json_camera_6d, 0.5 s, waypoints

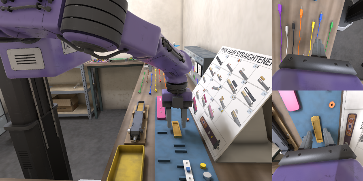R 141 116 617, 6 95 31, 99 -3 -12, 39. L 89 -131 1087, 3 100 -2, -99 3 12, 0. Base. Camera 348, -7 -95 -32
{"right": {"position": [0.141, 0.116, 0.617], "rotation": [0.103, -0.320, 0.942, 0.993, -0.027, -0.118], "gripper": 0.039}, "left": {"position": [0.089, -0.131, 1.087], "rotation": [-0.124, -0.020, -0.992, -0.992, 0.029, 0.123], "gripper": 0.000}, "base": [0.000, 0.000, 0.000]}

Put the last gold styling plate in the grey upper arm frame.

{"right": {"position": [0.142, 0.125, 0.620], "rotation": [0.112, -0.321, 0.940, 0.991, -0.033, -0.129], "gripper": 0.039}, "left": {"position": [0.089, -0.131, 1.087], "rotation": [-0.124, -0.022, -0.992, -0.992, 0.033, 0.123], "gripper": 0.000}, "base": [0.000, 0.000, 0.000]}
